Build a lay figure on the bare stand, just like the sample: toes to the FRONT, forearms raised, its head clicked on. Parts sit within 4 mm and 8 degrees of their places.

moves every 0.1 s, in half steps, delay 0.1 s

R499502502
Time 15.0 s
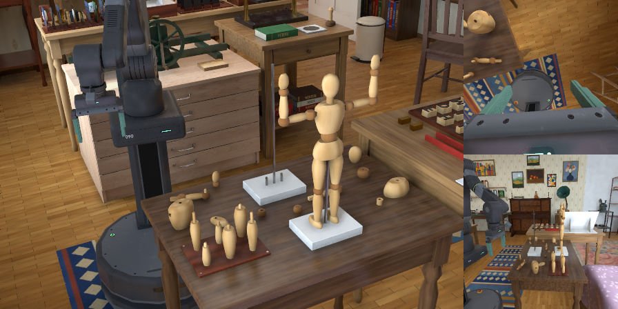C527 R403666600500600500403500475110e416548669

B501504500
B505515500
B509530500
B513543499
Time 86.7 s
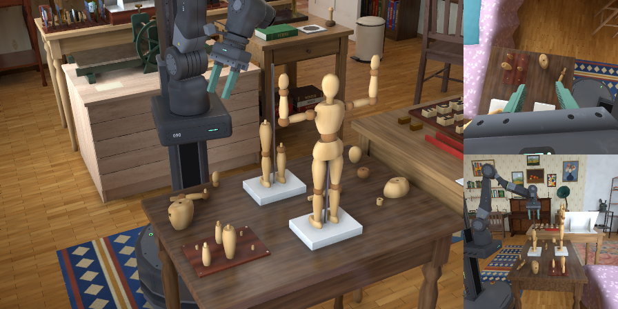C527 R485635589464589472438499579055e473545683

R449584421495494503500
R468590420495494505500
R489594420494494507500
R508598421494496507500
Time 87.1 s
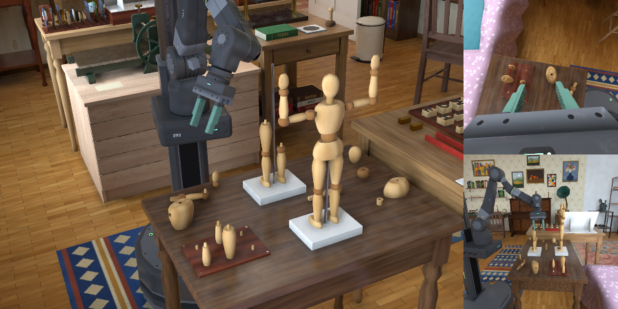C527 R475653572462587469435500576055e476551666

R521600425494496507500
R534598431492494506500
R544596433493494504500
R549596435493496504500
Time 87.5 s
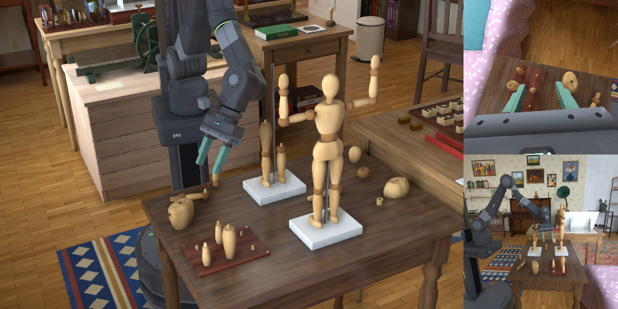C527 R480673556459584464433499574055e484565647

R555596437492496506500
R553592444492496506500
R549582451495496505500
R540568461495496503500
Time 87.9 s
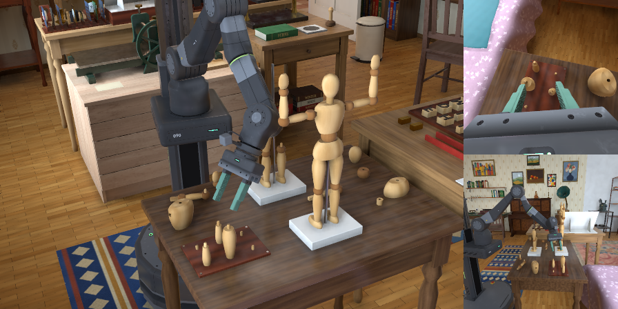C527 R490692542456580460431499573055e494583632

R524550474
R510530486
R504514495498498499500
hold
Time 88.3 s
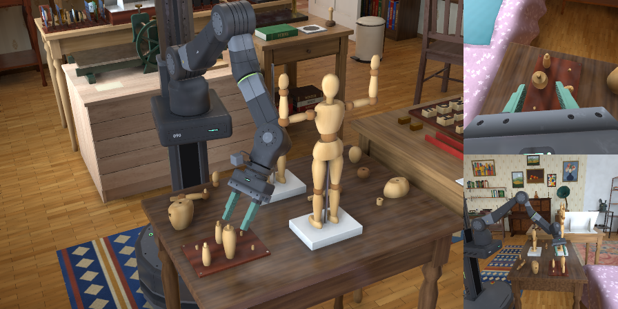C527 R495701537456579458430500572055e499594626

hold
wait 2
R493512496
R486522490
R482532484
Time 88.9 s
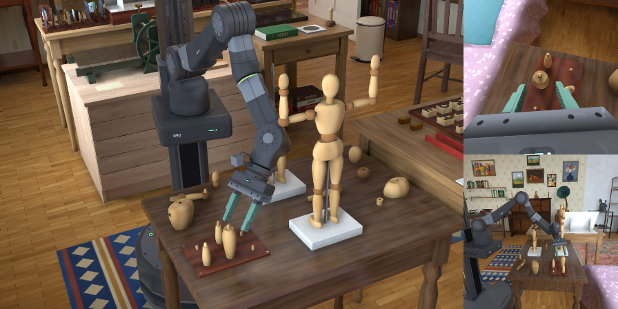C527 R495702537456579457430500571055e499595626

R480534482
R483530485
R486522490499500502475
R491512495
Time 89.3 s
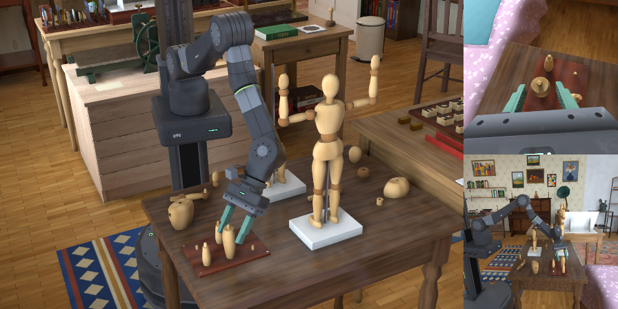C527 R491708533456579457430500571055e497601622

hold
hold
hold
hold
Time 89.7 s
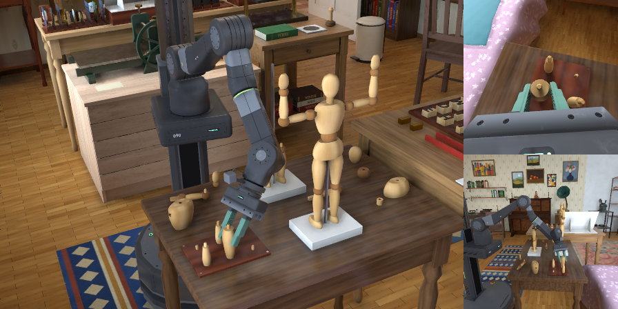C527 R490710532456579457430500571034e497602621

R499496502
R499480502
R499462504
R496448515501500498500
R492436527503500497500
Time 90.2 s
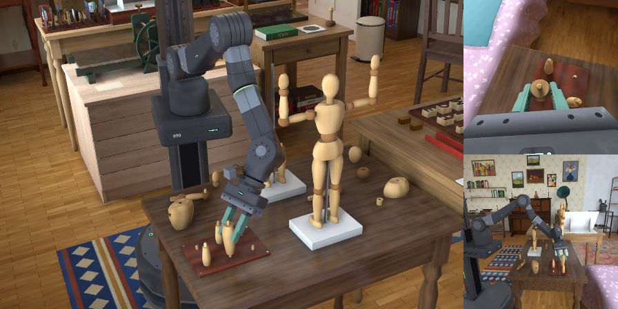C527 R490706532456579457430500571034e496599622

R489420547503502497500
R487410561503502497500
R486404571505500495500
R488402573505500495500
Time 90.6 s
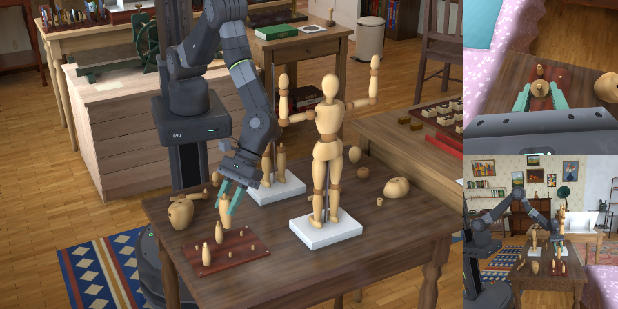C527 R488689541458580458430500572034e493583632

R489402576505500495500
R490404578505502495500
R495404577505502495500
R497404578507500496500
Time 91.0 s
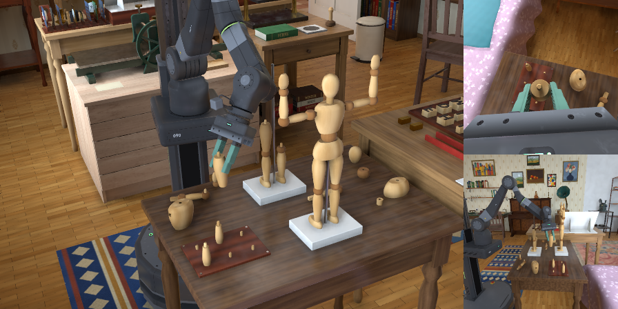C527 R486668557461583461430501571034e487564649

R500404581507500496500
R501404584
R506406583505502497500
R512406584505500495500
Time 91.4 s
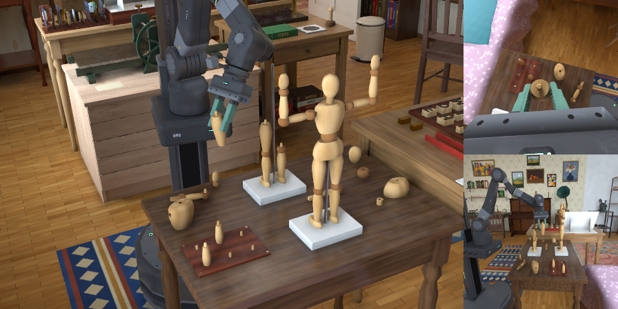C527 R486647574463586464430500571034e479551668

R520408585
R526410586502502499500
R538416586502502499500
R548422586
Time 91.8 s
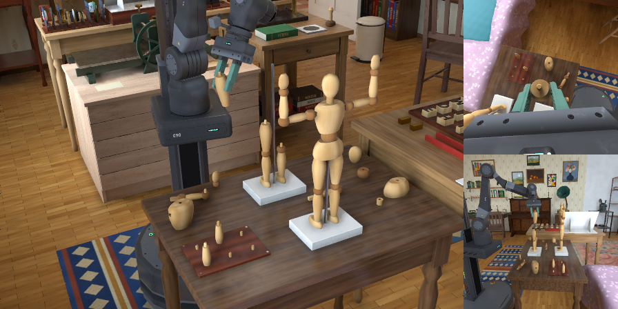C527 R490627592465587466430500571034e472543688

R562432584
R573442581
R585456576499500502500
R594472572497500503500
